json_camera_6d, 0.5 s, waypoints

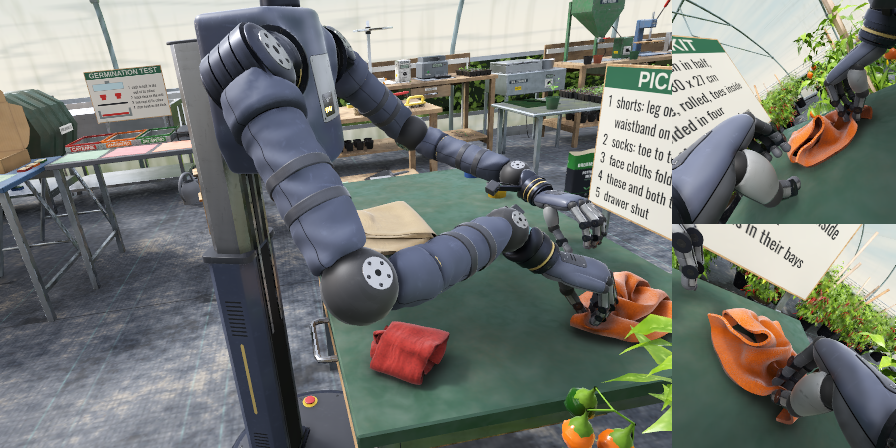R 439 148 768, 34 85 39, 91 -19 -38, 1, tips 15 37 125, 22 53 126, 4 53 127, -13 48 121, -28 49 109. L 495 43 907, 23 95 -22, -36 29 89, 34, tips 15 -22 124, 21 -71 125, 4 -72 126, -13 -71 121, -27 -74 109. Base. Camera 1317, -9 -92 -38
{"right": {"position": [0.439, 0.148, 0.768], "rotation": [0.247, -0.488, 0.837, 0.906, -0.191, -0.379], "gripper": 0.001, "thumb": [0.015, 0.037, 0.125], "index": [0.022, 0.053, 0.126], "middle": [0.004, 0.053, 0.127], "ring": [-0.013, 0.048, 0.121], "little": [-0.028, 0.049, 0.109]}, "left": {"position": [0.495, 0.043, 0.907], "rotation": [-0.905, 0.129, -0.405, -0.355, 0.294, 0.887], "gripper": 0.034, "thumb": [0.015, -0.022, 0.124], "index": [0.021, -0.071, 0.125], "middle": [0.004, -0.072, 0.126], "ring": [-0.013, -0.071, 0.121], "little": [-0.027, -0.074, 0.109]}, "base": [0.000, 0.000, 0.000]}

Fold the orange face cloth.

{"right": {"position": [0.413, 0.095, 0.746], "rotation": [0.181, -0.526, 0.831, 0.916, -0.216, -0.337], "gripper": 0.000, "thumb": [0.017, 0.059, 0.117], "index": [0.020, 0.042, 0.122], "middle": [0.004, 0.045, 0.122], "ring": [-0.013, 0.048, 0.122], "little": [-0.028, 0.050, 0.109]}, "left": {"position": [0.494, 0.043, 0.907], "rotation": [-0.905, 0.131, -0.406, -0.357, 0.286, 0.889], "gripper": 0.034, "thumb": [0.015, -0.023, 0.125], "index": [0.021, -0.071, 0.126], "middle": [0.004, -0.072, 0.125], "ring": [-0.013, -0.071, 0.121], "little": [-0.027, -0.074, 0.109]}, "base": [0.000, 0.000, 0.000]}
